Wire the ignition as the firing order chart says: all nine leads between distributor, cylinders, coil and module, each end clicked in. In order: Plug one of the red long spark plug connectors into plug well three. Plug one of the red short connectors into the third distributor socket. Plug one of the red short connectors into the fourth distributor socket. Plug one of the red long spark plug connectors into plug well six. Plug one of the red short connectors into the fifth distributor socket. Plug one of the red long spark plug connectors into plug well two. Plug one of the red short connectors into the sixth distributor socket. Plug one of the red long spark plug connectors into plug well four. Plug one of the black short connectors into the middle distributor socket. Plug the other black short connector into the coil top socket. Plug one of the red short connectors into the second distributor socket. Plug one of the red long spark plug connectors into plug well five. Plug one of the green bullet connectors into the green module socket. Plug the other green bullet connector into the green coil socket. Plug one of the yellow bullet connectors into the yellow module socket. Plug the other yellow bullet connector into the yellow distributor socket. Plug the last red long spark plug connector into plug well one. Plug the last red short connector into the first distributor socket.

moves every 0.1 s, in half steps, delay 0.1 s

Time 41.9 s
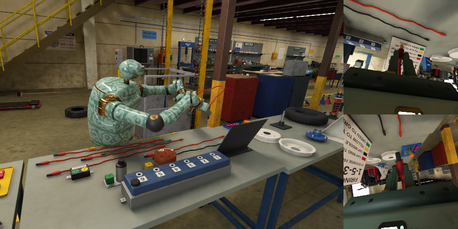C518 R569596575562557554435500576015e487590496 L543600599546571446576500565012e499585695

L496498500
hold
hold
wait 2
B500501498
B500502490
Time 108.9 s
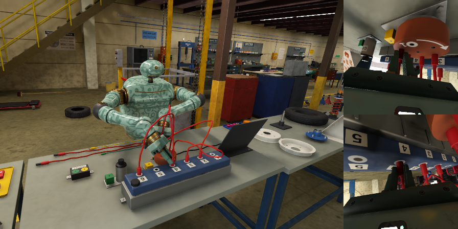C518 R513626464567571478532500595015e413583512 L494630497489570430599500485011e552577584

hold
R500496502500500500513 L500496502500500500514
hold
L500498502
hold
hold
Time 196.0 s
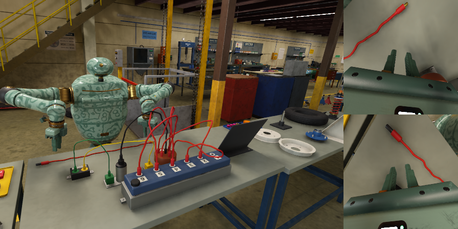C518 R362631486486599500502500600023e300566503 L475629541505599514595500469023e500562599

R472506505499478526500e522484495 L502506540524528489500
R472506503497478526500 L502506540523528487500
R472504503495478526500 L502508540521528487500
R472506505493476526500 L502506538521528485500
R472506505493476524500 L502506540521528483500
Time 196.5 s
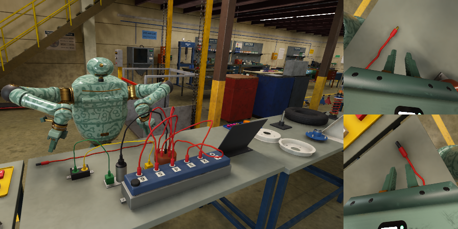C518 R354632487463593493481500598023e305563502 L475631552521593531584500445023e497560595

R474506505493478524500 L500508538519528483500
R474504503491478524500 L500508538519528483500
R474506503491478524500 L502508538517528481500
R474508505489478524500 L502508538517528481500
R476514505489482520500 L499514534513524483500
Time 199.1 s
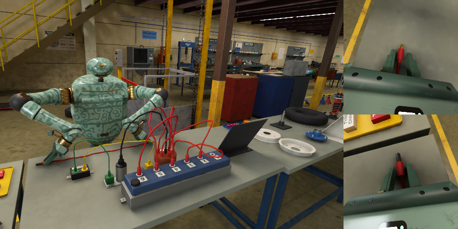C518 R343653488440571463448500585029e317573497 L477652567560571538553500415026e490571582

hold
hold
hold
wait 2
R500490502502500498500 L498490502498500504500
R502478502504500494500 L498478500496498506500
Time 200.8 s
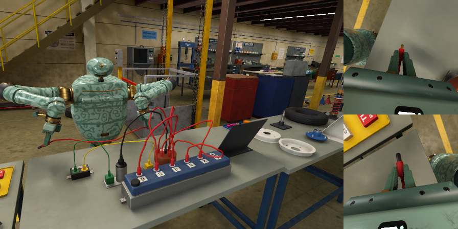C518 R347625490471595492472500596015e293563507 L473625565520595522573501432011e502557608

R539448516505524472500 L498450494477484519500
R557450520505526472500 L502452492479486517500
R575452523503526474500 L504454490479486517500
R585454527501526474500 L506454488479488515500
R589452530501528474500 L508456490479490515500
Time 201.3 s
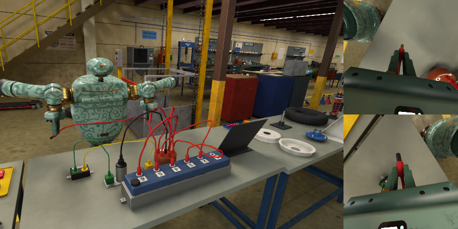C518 R362612495496600500495500600015e291558510 L473611563501600503583500444011e506556624

R589452530499528472500 L508456490479490513500
R591454528497528472500 L506454488479488513500
R591456528497528472500 L506456488479488513500
R591460528495528472500 L508460488477490513500
R591468528493528474500 L508468488476490511500
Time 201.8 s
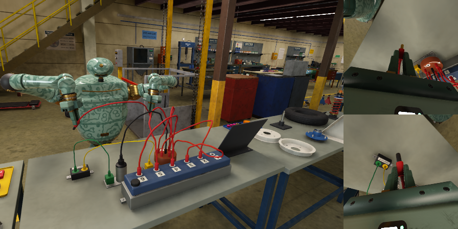C518 R386599503520598496522500597015e302550508 L475599560490598482588501452011e508558634

R593486528491528474500 L506480488476488511500
R593506528491528474500 L506490488476488511500
R591522528489526474500 L506502488476490511500
R591532528487526475500 L506508488476490511500
R593536528487528477500 L506510488476490511500
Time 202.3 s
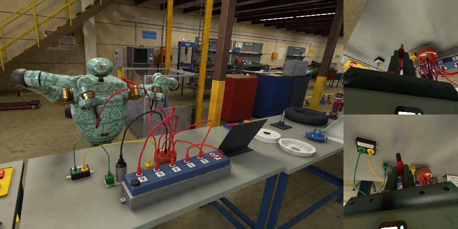C518 R411600511538590479547500588015e318544507 L477596556483590460592500462011e509564643

R593536530485528477500 L506510488476490509500
R593534528483528477500 L506512488474488507500
R591534528483526479500 L506510488474490507500
R583532527483524481500 L506508488478492507500
R571528521485520485500 L504508490482492507500
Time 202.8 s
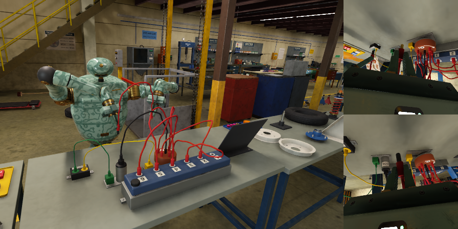C518 R436609518546578457569500573015e347539511 L479599552481577439596500471011e509572652

R549518514490514488500 L502506494486494505500
R528510509492510492500 L500502496490496502500
R512504504
R504502502
hold
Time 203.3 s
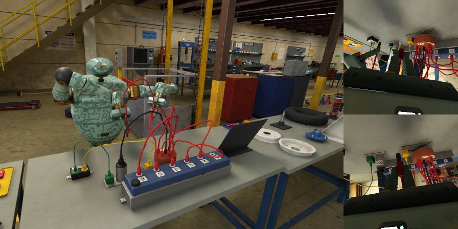C518 R446613521546571446576500565015e365540519 L479601551482570431597501475011e508575657

hold
hold
hold
R498500500
R498500498
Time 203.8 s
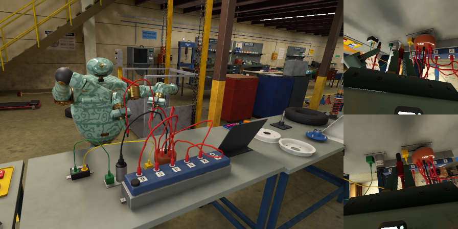C518 R446613521546571446576500565015e365540519 L479601551482571432597501475011e508575657

hold
R498498500
hold
hold
hold
B501502500
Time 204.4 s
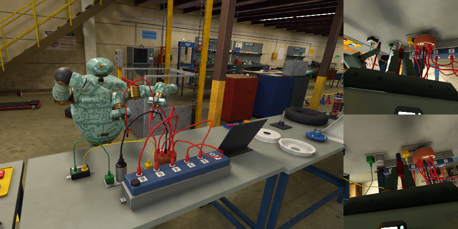C518 R446613520546571446576500565015e365540518 L479601551482571432597501475011e508575657

B503508500
B507517500
B511527499
B514536499
B516543500
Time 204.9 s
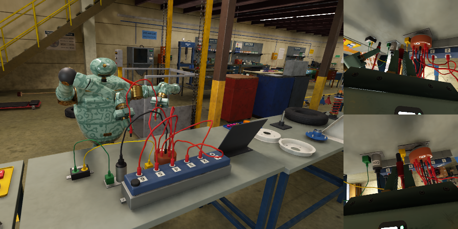C518 R453613521546571446576499565015e372540519 L486601552482571432597500475011e516575657

B519549500
B521554499
B523558499
B524560500
B524561500
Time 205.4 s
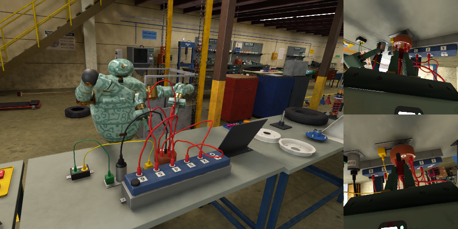C518 R482613526546571446576500565015e401540524 L515601556482571432597501475011e545575662

B524562499
B524560499
B523557499
B520552500
B518546500
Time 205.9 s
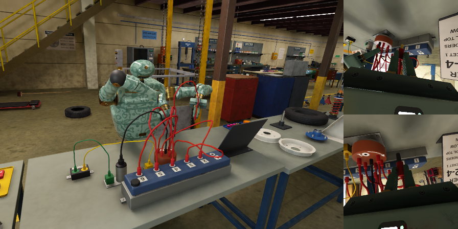C518 R517613531546571446576500565015e436540529 L551601561481571432597501474011e580575667

B515539500
B512532500
B509523500
B506514499
hold
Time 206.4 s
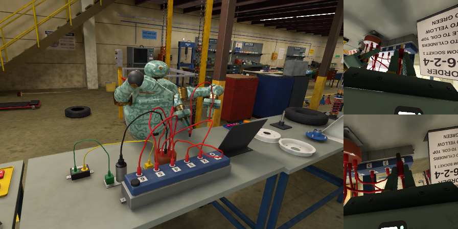C518 R538614535546571446576500565015e457540533 L572601565481571432597501474011e601575670

hold
hold
hold
hold
hold
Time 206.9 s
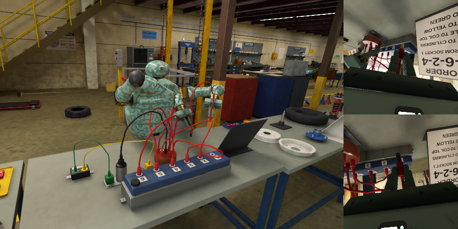C518 R539613535546571446576500565015e458540533 L572601565481571432597501474011e603575670

hold
hold
hold
hold
hold
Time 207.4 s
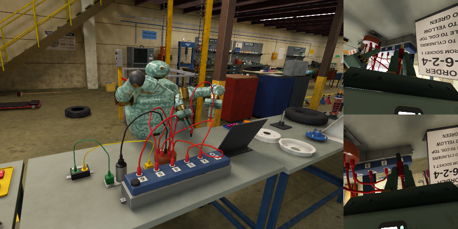C518 R539613534546571446576500565015e458540533 L573601564481571432597501474011e603575670

hold
R506500504 L502498508
R514500503500498500500 L505498514500498500500
R524498495 L507498518
R531500479 L507498516500498500500
R538502456 L504498512
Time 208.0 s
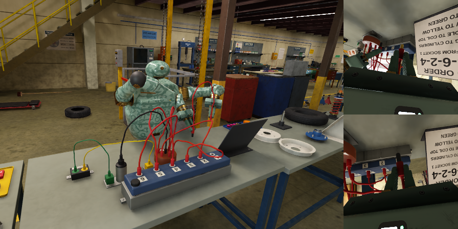C518 R542614534546571447576500565015e459541533 L574601567482571432597501475011e602576673

R542502440 L502500506
R543500430
R543500428
R541500428498498500500 L500498502
R541500428
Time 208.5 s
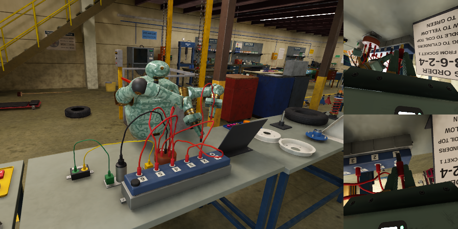C518 R554614518546571447576499565015e462550529 L574601568482571431597501476011e601577675

R541502428
R537504432
R530504445e520526505
R522506459e520520507 L498498500500500498500
R513506477e510516504
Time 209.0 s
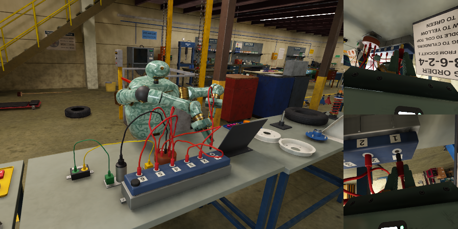C518 R564616500547571447575500566015e468560529 L575601568483571432597501476011e601577675

R504504492e506510500
R500500500
hold
hold
hold
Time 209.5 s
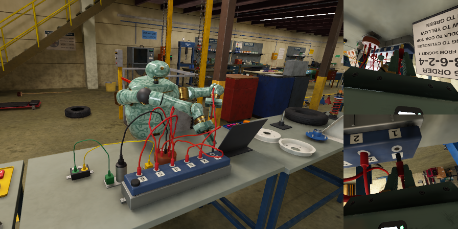C518 R566617497547571447575500566015e470563529 L574601568483571432597500476011e601577674

hold
hold
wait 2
R498506500
R498514500500502498500
R498516500
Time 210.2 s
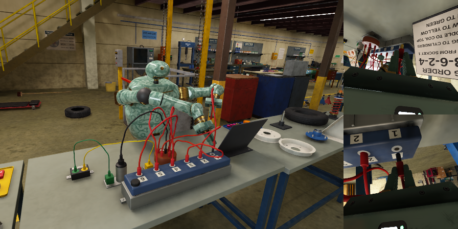C518 R566618497547571447575500566015e470563529 L574601568483571431597500476011e601577674

R500514500
R500514500
R500514502
R498508502
hold
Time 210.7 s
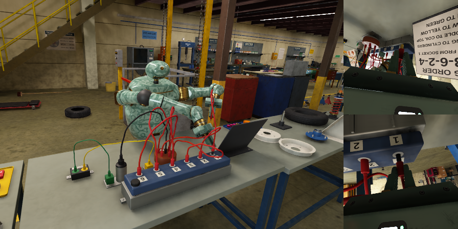C518 R566622497547570446576499565015e470565529 L574600569483571431597500476011e601577674

hold
hold
R500510500
R500522500502500502500
R500528500
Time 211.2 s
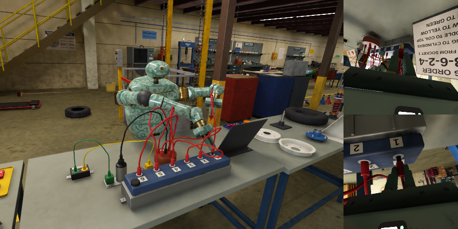C518 R566623497547570446576499565015e470566529 L574600569483571431597500476012e601577674

R500532500
R500530500504500504500
R502538498506500506500
R502544498508500508500
R502544498
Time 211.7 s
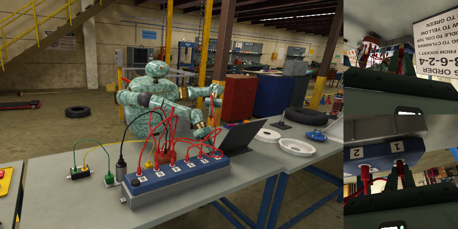C518 R566627497546571447576500565016e471568529 L574600569483571431597500476012e601577674

R500540498
hold
R500530500504498504500
R500518500502498502500
R500514500
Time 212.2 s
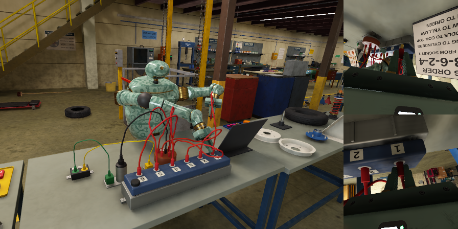C518 R566627497547571447576499566015e471569529 L574601569483571431597500476012e601577674

hold
hold
R500514500502500502500
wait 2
R500504502500500500500
R500494502e500488504
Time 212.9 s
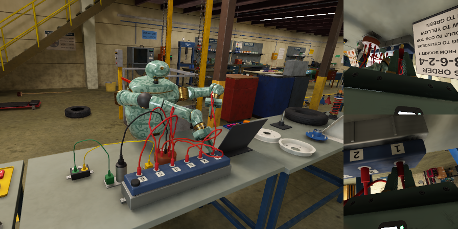C518 R566627497547570447575499566015e471569528 L574600569483571431597500476012e601577674

L500500500
R500492502
R500492502498500498500
hold
hold
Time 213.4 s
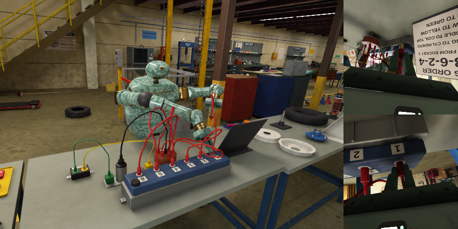C518 R566627497547571447575500566015e471568529 L574601568483571432597500476012e601577674

R500492502498500498513
hold
hold
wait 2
R498500502
hold
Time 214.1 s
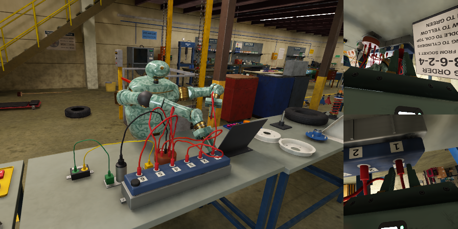C518 R567625497547570446575500566028e471567529 L574600569483571431597500476012e601577675

hold
R498500502
R496496504
R492490508
R481484523
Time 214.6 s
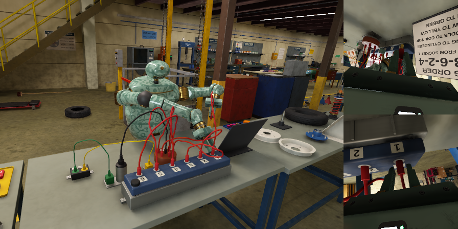C518 R566625498547570446575500566028e470567529 L574601568483571432597500476012e601577675

R469478537
R458476556
R447476570502500500500e464446495
R437478577502498502500e462442498 L498498502
R427478575502494502500e452444496 L494498502
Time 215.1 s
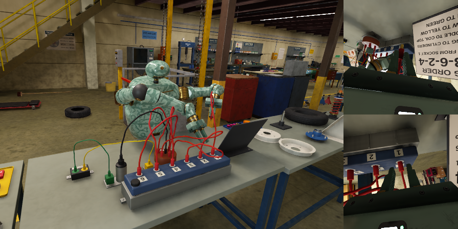C518 R555620511548570447575499566028e463557527 L575601568483571431597500476012e601576675

R421478569502488502500 L492498502
R416472563500484502500 L490496502
R412472558500482502500 L486496503
R412470550500480500500 L480494501500498500500
R411472532500480500500 L466496491
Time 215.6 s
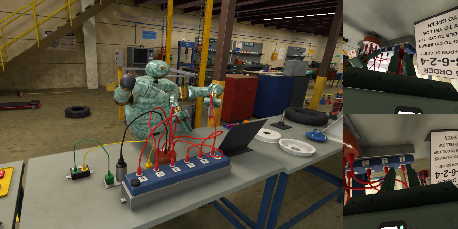C518 R533613529554570454566500576028e447545525 L572600569483571431597500476012e601576674

R408474512500482502500 L451496480500498500500
R408476490500484502500 L431498467500496500500
R407478472500484502500 L414498459498494500500
R406478462500484502500 L406498456498494500500
R406478458500484502500 L404498454500494502500
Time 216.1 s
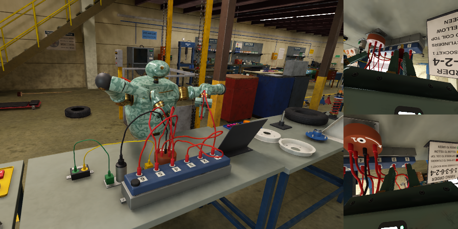C518 R509606528561571463552500585028e416544521 L555600561486571431598499480012e604570660

R410480458500486502500 L404498452500494502500
R414482457500488502500 L406500450500494500500e465440373
R420484457500490500500 L410504448500492500500
R428486457502494500500 L412506444500490502500
R438490454 L415510437498490502500
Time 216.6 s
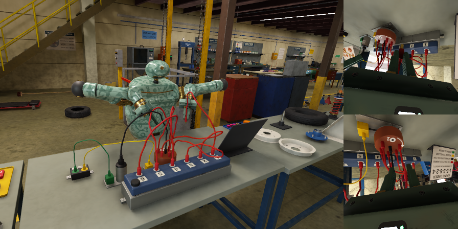C518 R486601516565570471542500591028e380558528 L529600547491571430599500487011e597556625

R444494454 L419512433498490500500
R446494456 L419512433500488500500
R448494456 L419512433500488500500
R452494460 L427516433500490502500
R459494466498500502500 L441524432500492502500
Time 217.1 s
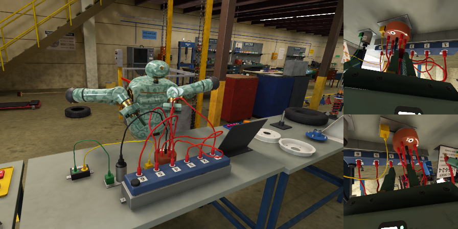C518 R471599504565571472541499591028e366570536 L507604528499571430600499498011e575550596

R473496475 L459536434500494500500
R483498485 L475544435498496500500
L490552440
R498498500 L500554448500500502500
L504548462
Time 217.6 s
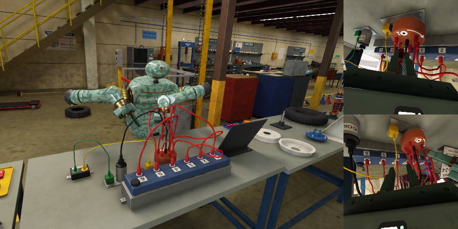C518 R466598499564571471541500591028e363573539 L498615510502571430600500502011e560559582

L505538476
L504526490
L502514498
hold
hold
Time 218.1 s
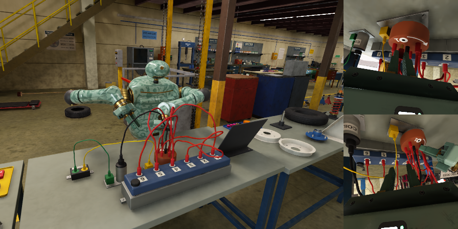C518 R465598499564571471541500591028e363573539 L499623506501571430600500502011e559567579

hold
hold
hold
L502500502
hold
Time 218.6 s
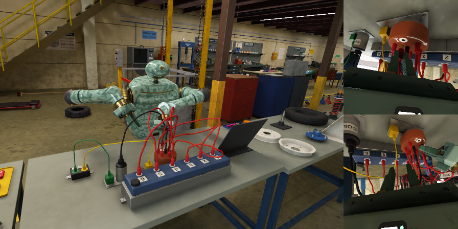C518 R465598499564571471541500591028e363573539 L499623506501571430600500502011e559567579

hold
hold
L500498500
hold
hold
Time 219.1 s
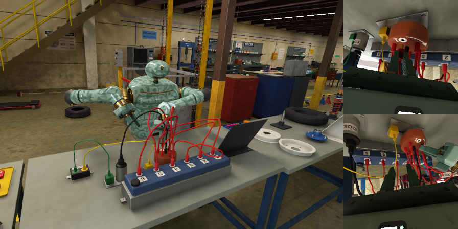C518 R465598499564571471541500591028e363573539 L499623506501571430600500502011e559567579

L500498502
hold
hold
hold
hold
hold
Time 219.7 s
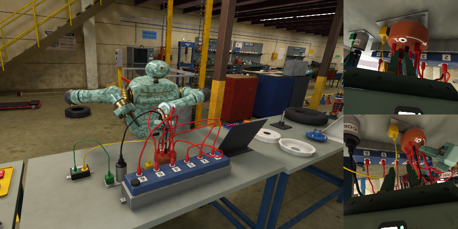C518 R465598499564571471541500591028e363573539 L499623506501571430600500502011e559567580

L498506500
L498512500498500500500e498502498
L498514500
L498512502
L500514502
L500516502
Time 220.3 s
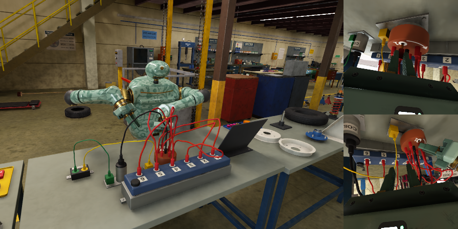C518 R465598499564571471541500591028e363574539 L499626506501570429600500502011e558568579

hold
hold
hold
hold
L500510500502500500500
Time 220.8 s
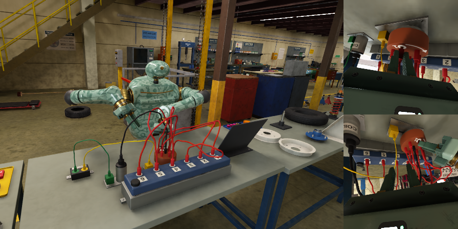C518 R465598499564571471541500591028e363574539 L499628506501570429600500502011e558569579

L500518500
L500522500504500500500
L500524498506500500500
L500526498508500500500
L502532498
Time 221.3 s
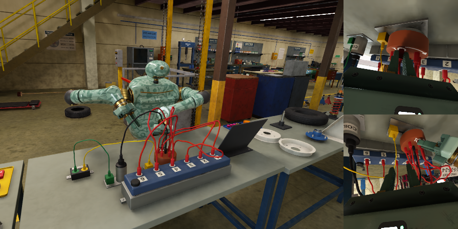C518 R465598499564571471541500591028e363574539 L499629506502570429600500502011e558571578

L502536498
hold
L502528498
L502518500506500500500
L502516500504500500500
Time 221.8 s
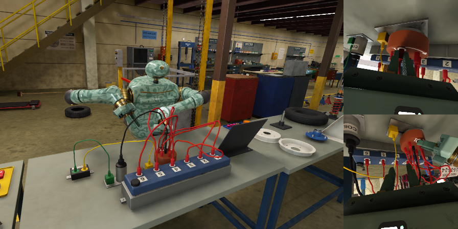C518 R465598499564571471541500591028e363574539 L499629506502570429600500502011e558571578

hold
hold
hold
L500504500502500500500
L500496500
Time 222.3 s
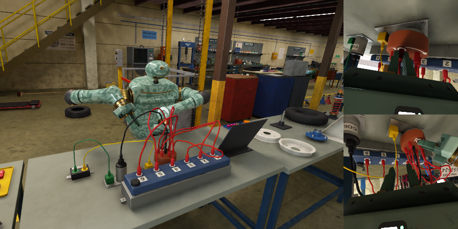C518 R465598499564571471541500591028e363574539 L499629506502570429600500502012e558571578

L500494502500500500500
hold
R500498502
hold
L500494502500500500513
hold
